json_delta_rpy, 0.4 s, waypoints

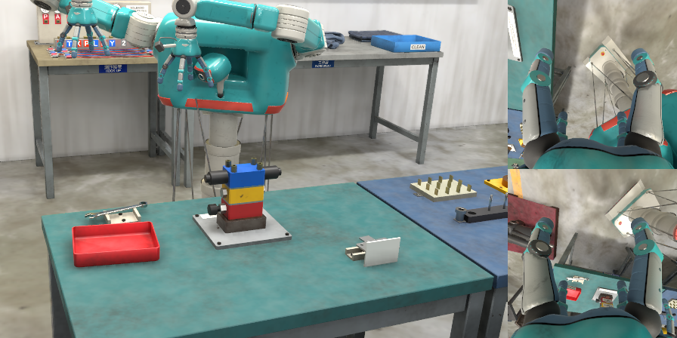R 297 -382 353, 0 -1 -100, 0 100 -1, 126, tips 0 -73 123, 72 0 123, 0 72 123, -72 0 123. L 349 -64 293, 0 0 -100, 0 -100 0, 126, tips 0 73 123, 73 0 123, 0 -73 123, -73 0 123. Base. Camera 2187 316 707, -94 -9 -34, -11 99 5

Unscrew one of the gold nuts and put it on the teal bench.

{"right": {"position": {"x": 0.5, "y": 0.2, "z": 0.2}, "rotation": {"roll": 0.4, "pitch": 0.3, "yaw": 0.1}}, "left": {"position": {"x": 0.6, "y": 0.4, "z": -0.2}}, "base": {"forward": 101.6, "left": 2.0, "turn_left": 8.0}}
